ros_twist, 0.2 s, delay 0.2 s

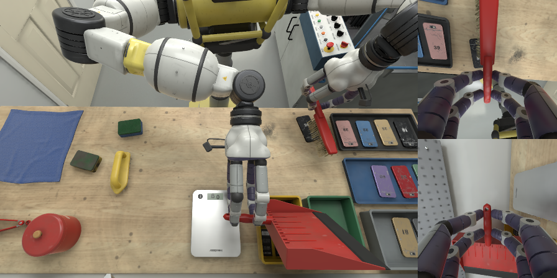R 967 -134 213, 91 -14 -39, -38 9 -92, 15, tips 29 -20 234, 29 21 234, -29 21 234, -29 -20 234. L 598 230 156, -16 -9 -98, -2 -100 9, 16, tips 29 20 233, 29 -21 234, -29 -20 234, -29 21 233. Camera 989 -240 784, -41 6 -91, 14 99 1

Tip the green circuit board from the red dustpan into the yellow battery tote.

right_twist: {linear: {x: 0.004, y: 0.000, z: 0.002}, angular: {x: 0.00, y: 0.00, z: 0.00}}
right_gripper: {position: 0.001}
right_thumb: {thumb_x: 0.000, thumb_y: 0.000, thumb_z: 0.000}
right_index: {index_x: 0.000, index_y: 0.000, index_z: 0.000}
right_middle: {middle_x: 0.000, middle_y: 0.000, middle_z: 0.000}
right_ring: {ring_x: 0.000, ring_y: 0.000, ring_z: 0.000}
left_twist: {linear: {x: 0.000, y: 0.000, z: 0.000}, angular: {x: 0.00, y: 0.00, z: 0.00}}
left_gripper: {position: 0.001}
left_thumb: {thumb_x: 0.000, thumb_y: 0.000, thumb_z: 0.000}
left_index: {index_x: 0.000, index_y: 0.000, index_z: 0.000}
left_middle: {middle_x: 0.000, middle_y: 0.000, middle_z: 0.000}
left_ring: {ring_x: 0.000, ring_y: 0.000, ring_z: 0.000}
